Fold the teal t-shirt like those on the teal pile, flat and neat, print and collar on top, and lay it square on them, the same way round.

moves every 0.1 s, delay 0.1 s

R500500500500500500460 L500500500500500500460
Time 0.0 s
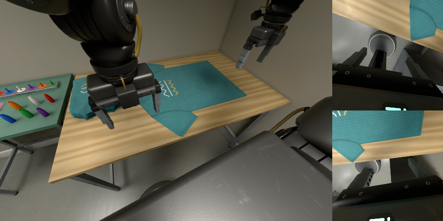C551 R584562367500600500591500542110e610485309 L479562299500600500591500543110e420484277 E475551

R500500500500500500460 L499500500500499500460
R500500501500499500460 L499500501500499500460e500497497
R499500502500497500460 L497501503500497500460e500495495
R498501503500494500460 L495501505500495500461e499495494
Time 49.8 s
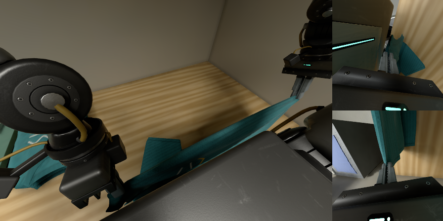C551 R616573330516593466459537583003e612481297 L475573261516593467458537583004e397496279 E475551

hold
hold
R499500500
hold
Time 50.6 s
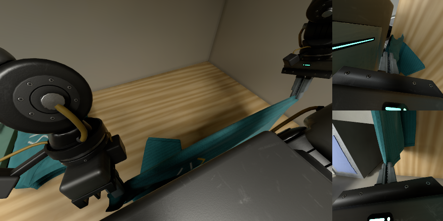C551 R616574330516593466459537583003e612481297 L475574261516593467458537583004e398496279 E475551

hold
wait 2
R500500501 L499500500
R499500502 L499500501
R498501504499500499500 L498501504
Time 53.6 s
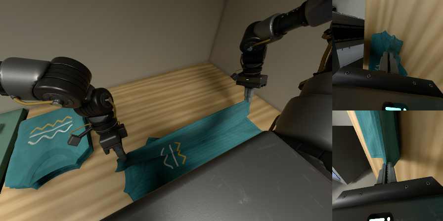C551 R602607357519590461460544581003e600502336 L461607287520590461460544580004e392521290 E475551

R493514513 L493514513
R493514514 L493514513499500499500
R493514513499500499500 L493514513
R493513513 L493513513
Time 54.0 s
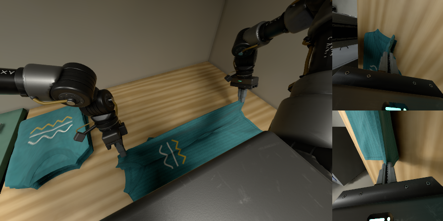C551 R599614364520589459461545580003e594509344 L458614293520589460460545580004e393527293 E475551

R493513513 L493513513499500500500
R493514514500499500500 L493514513
R494514514499500499500 L493513513499500500500
R493513514 L493513514499500499500e506505504
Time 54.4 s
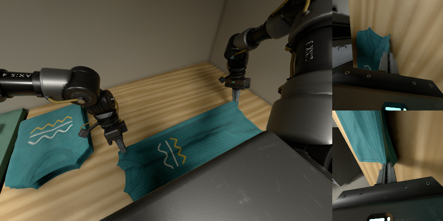C551 R596620369520589458461546579003e588515350 L455620299521589458460546579004e394530294 E475551

R493513513499500500500 L493513513
R494513512499500500500 L493513513
R495513512 L494512512499500500500
R494512511 L494512510
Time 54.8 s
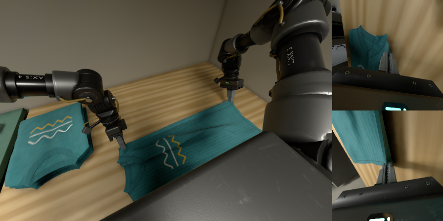C551 R594624374521588457461548579003e583520353 L453624304521588458461547579004e396532296 E475551

R495511509499499499500 L495511509
R497508507 L496508507
R497505505 L498506505
R499503503 L499504503
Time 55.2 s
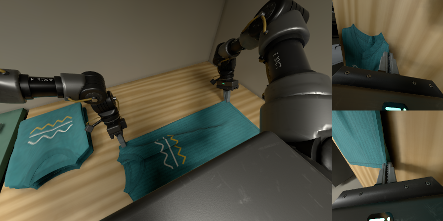C551 R592629378522587457461549578003e577526357 L451629308521588457461548578004e398535297 E475551

R499502501 L499502501
hold
R500500500
hold
hold
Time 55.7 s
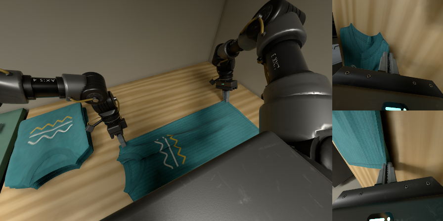C551 R592629378522588457461548578003e577526357 L450629308521588457461548578004e398535298 E475551

hold
R499500501 L499500501
R499500502 L498500503
R498500503501500500500 L497500505
R498499504 L496500507
R498499505501500501500 L496500508
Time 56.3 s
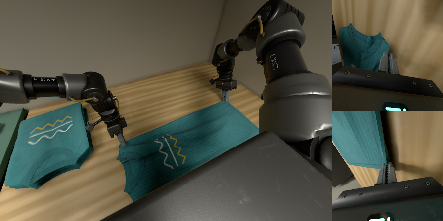C551 R591629379521588457461548579003e577526357 L450629310521588457460548578004e399535298 E475551

R498500505 L496500508
R497500505501500501500 L496500507
R497500505 L496500507
R498499504 L497500506
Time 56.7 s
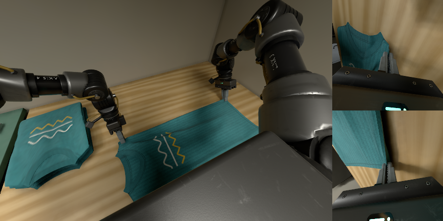C551 R590629381520589458460547579003e576527357 L448629313521588457461548578004e400535298 E475551

R499500502 L498500504
L499500502
R500500500
hold
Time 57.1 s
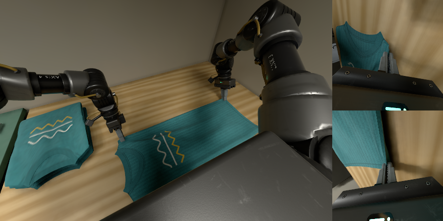C551 R590629382520589459460546579003e575527358 L447629315521588457461548578004e401535299 E475551

hold
R500499500500500500523 L499499500499500500522
hold
R500500500 L500500500500500500500
hold
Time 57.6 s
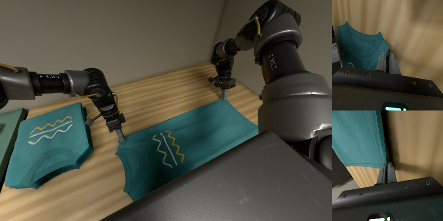C551 R590629383520589459460546579007e575527358 L447629315521588457460548578017e401535299 E475551

hold
hold
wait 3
R499498501501500500500 L499498500
R499495502502500501500 L498495502501500500500
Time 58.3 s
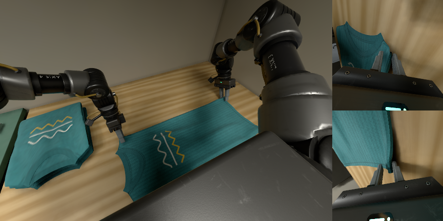C551 R590629383520589459460546579026e575527358 L447629315521588457461548578026e401535299 E475551

R498491504504500502500 L498491504503500501500
R497488505505500502500 L498488505505500502500
R497486505505500502500 L498486505505500503500
R498486504506500503500 L497485504506500503500
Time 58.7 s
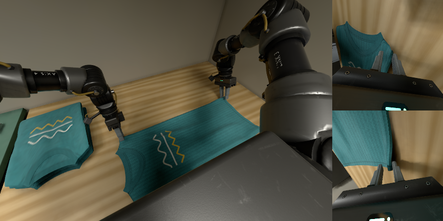C551 R589626384518591463459541581026e578524356 L447626316520590460460545580026e400532298 E475551

R499486503506500504500 L498486503506500503500
R499485502507500504500 L499485503507500503500
R499487502506500503500 L499488502507500503500
R499490502505500502500 L499491502505500503500
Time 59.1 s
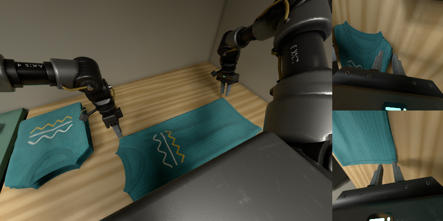C551 R588619386513595473457530585026e586516350 L446619318515594470458534584026e399524295 E475551

R499495501 L499495501503500502500
hold
R500500500
hold
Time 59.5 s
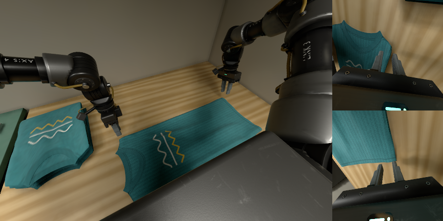C551 R588618386512596476457527586026e588514349 L445617318513596473457530585026e398523294 E475551

hold
hold
R498499499501501500534 L498498499500501500534
R496498497501502501500 L495496498501503500500
R492496493502503501500 L490491496503506500500
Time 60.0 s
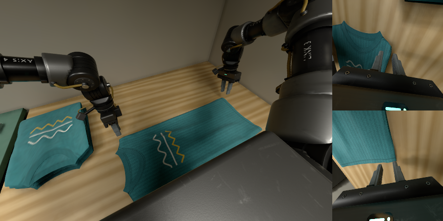C551 R587617386512596476458527587036e588514349 L445617318513596473458530586031e398523294 E475551

R489495489504504501500 L487486494504508500500
R486493487505505501500 L483482492505510501500
R485493486505505502500 L481481491506511501500
R484493486505506502500 L480481492506512501500
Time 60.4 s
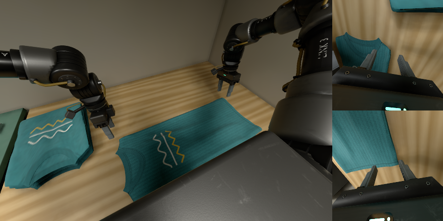C551 R582615382509598481463521590060e593511345 L439611316509597478469524592060e395517290 E475551

R483493486505506502500 L480481493506512501500
R483493487505506502500 L480480492505512501500
R484493486504506501500 L480480492505512501500
R484493486504506501500 L480480492506512501500
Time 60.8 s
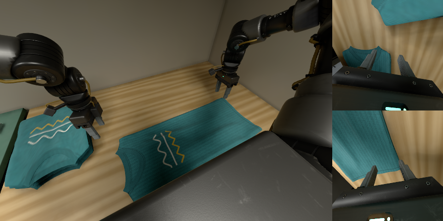C551 R576613376505599488470513595060e600509340 L431603312505599485485515598060e389508282 E475551

R484493486505505502500 L480481492506512501500
R484493486505505502500 L481481492505512501500e490481476
R484493486505506502500 L481481492505512501500
R485493487504506502500 L483481493505511501500
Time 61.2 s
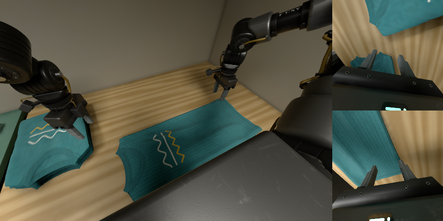C551 R569610370502600495478506597060e604507336 L423595309502600493503507600060e384501272 E475551

R487494489504505501500 L484484494505509501500
R491496492503503501500 L488489496503506501500
R494498496 L493494497502504501500
L498497499
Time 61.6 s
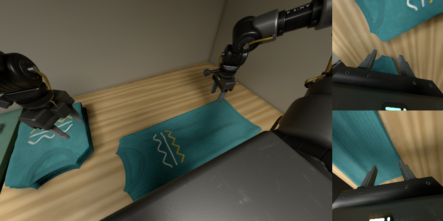C551 R564607366500600500484500599060e606505334 L417589307500600499514501599060e380496264 E475551

hold
hold
R500500499
R500499499500501500500
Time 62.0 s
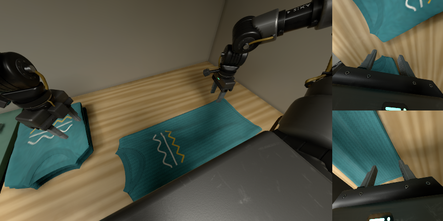C551 R564607366500600499484500599060e606505334 L417589307500600500515500599060e379496262 E475551

hold
R502499500500502501500 L500500500
R504499500500503501500
R506499499501504502500
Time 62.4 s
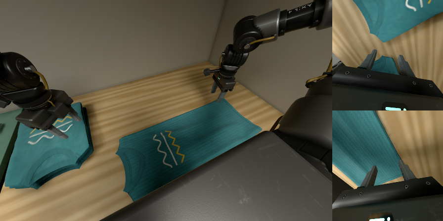C551 R564607366499600500486500599060e607505333 L417589307500600500515500599060e380496262 E475551

R507498499501506503500e512501491
R508497499500508504500
R509497499500510504500
R510499498500511505500
